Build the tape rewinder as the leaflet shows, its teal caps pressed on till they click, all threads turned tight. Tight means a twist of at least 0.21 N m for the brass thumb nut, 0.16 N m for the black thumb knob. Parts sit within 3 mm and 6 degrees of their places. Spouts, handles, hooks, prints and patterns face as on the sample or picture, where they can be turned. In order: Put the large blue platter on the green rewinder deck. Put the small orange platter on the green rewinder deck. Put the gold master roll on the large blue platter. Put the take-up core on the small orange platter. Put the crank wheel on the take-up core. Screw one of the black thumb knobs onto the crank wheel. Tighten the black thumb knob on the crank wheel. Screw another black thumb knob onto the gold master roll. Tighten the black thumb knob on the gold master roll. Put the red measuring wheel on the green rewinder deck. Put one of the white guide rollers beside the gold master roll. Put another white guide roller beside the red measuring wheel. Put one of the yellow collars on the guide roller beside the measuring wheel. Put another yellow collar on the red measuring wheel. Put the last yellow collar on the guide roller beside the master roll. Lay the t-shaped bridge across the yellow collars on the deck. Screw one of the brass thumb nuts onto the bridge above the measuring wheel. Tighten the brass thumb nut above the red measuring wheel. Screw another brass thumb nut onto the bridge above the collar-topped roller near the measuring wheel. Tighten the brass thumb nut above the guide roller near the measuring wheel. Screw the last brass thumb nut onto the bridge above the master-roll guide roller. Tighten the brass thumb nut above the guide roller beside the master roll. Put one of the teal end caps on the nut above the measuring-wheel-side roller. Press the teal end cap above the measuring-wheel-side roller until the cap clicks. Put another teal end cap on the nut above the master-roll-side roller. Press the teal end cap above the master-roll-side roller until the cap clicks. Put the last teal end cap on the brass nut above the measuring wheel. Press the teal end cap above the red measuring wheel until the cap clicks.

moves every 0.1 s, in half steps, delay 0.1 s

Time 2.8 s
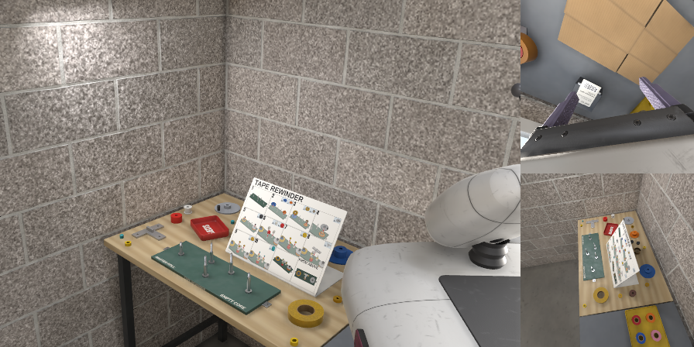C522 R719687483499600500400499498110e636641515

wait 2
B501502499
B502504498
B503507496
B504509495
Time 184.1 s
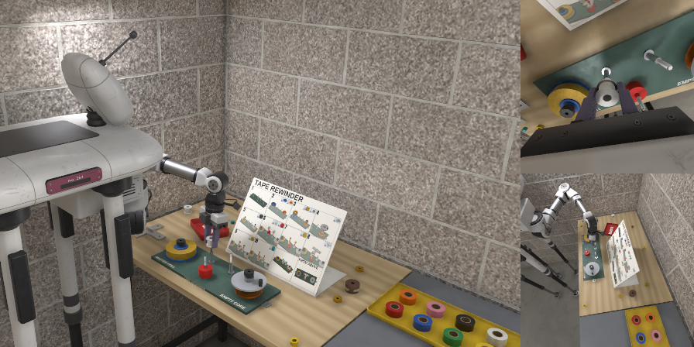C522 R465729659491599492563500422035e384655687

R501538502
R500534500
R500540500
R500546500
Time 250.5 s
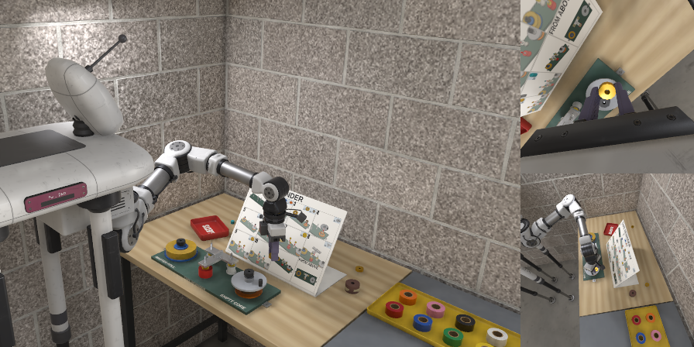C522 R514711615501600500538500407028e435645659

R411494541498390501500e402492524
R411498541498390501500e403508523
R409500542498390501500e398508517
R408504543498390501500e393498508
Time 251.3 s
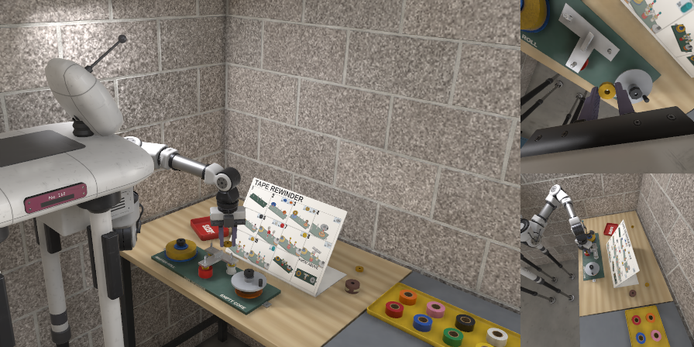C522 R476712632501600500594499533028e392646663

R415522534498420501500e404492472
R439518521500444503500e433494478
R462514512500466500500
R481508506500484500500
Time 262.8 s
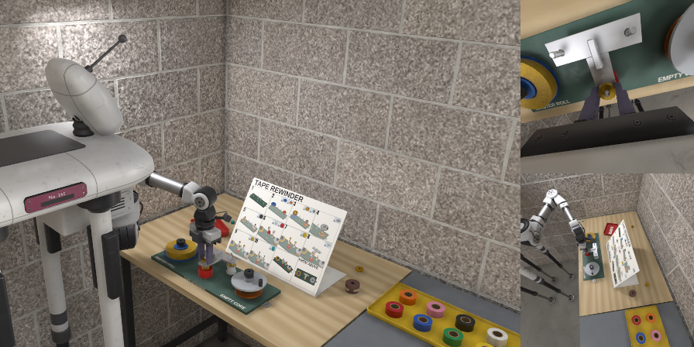C522 R462731637500600500556500417028e377658662

R500500500501622502500
R500500500503622500500
R500500500502622499500e498518501
R500500500502620499500
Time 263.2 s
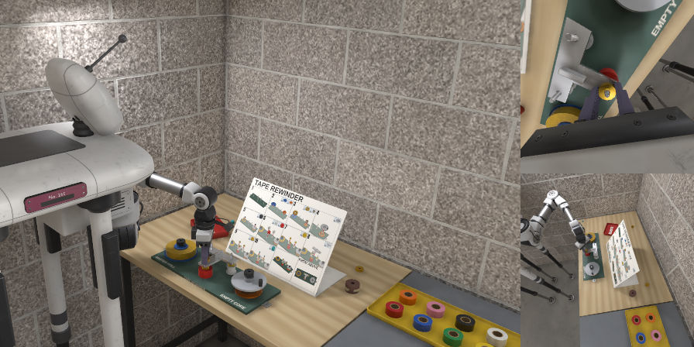C522 R462731637500600500476500403028e377660662

R500500500500620500500
R502500499500620500500
R502500499502622499500
R500500500502622499500
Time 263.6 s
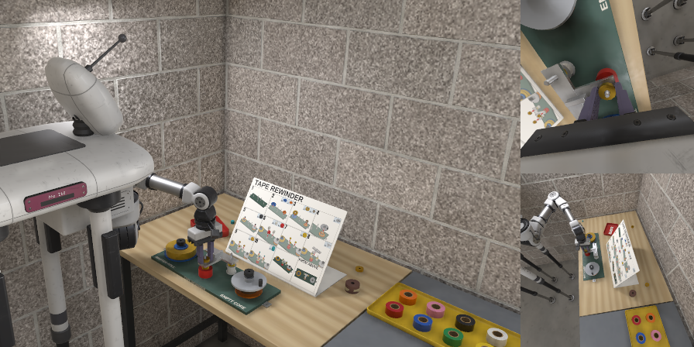C522 R462731637500600500413500451028e376662663

R500500500502622499500
R500500500502620499500
R502500499502620499500e503512500
R502500499500620500500
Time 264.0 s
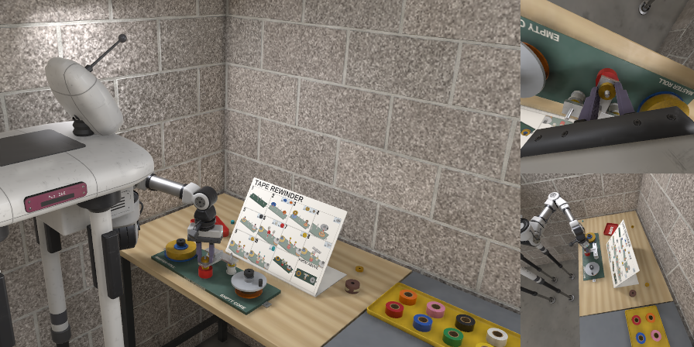C522 R462731637500600500403500522028e376663663

R500500500500622500500
R500500500500622500500
R500500500500620500500
R500500500500614500500
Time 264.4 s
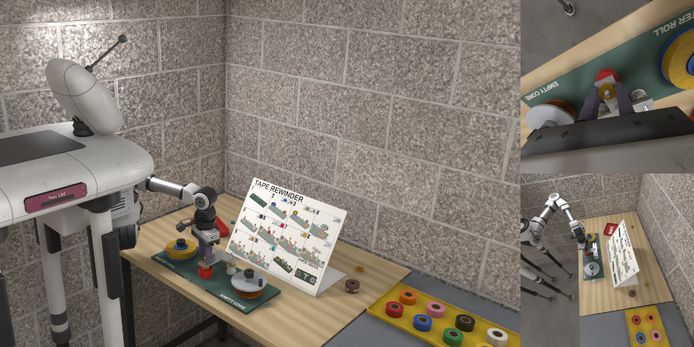C522 R462731637500600500451500587028e376665663

R500500500502586499500
R500500500502552499500
R500500500500522500500
hold
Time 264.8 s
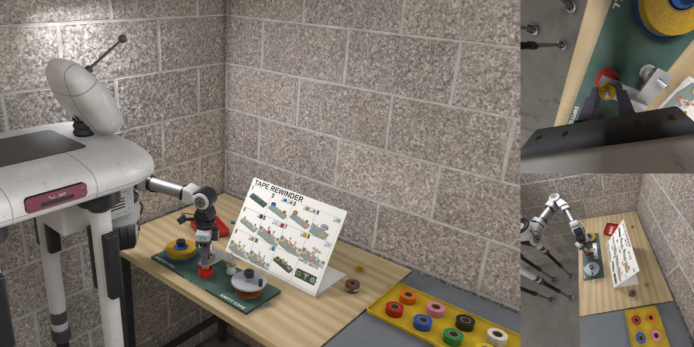C522 R462731637500600500511500599028e376665663

hold
R500500500500500500510
hold
hold
hold
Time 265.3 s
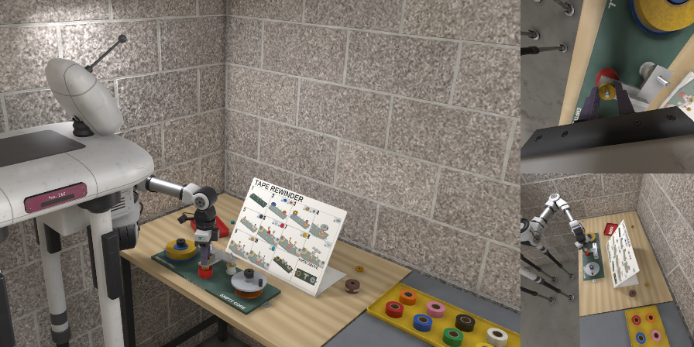C522 R462731637500600500513500599028e376666663

hold
hold
R500500500500492500500
R500500500500456500500
R500500500500416500500e500500500
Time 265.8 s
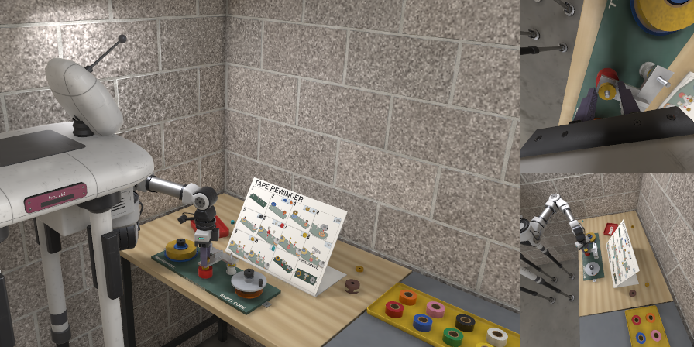C522 R462731637500600500511500599038e376665663

R500500500500390500500
R500500500500382500500
R500500500500378500500
R500500500500378500500e503498500
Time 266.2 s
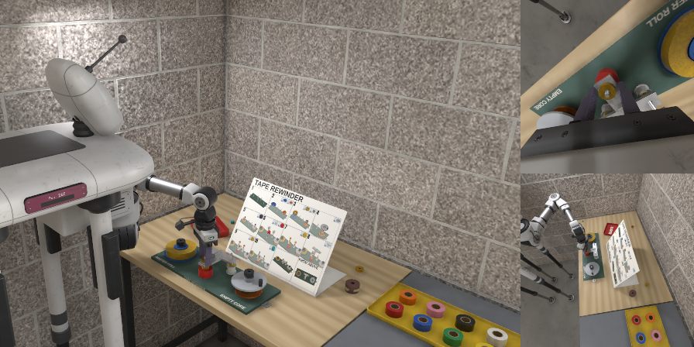C522 R462731637500600500438500579038e376664663

R500500500500380500500
R500500500499380498500
R500500500499380498500
R500500500500378500500
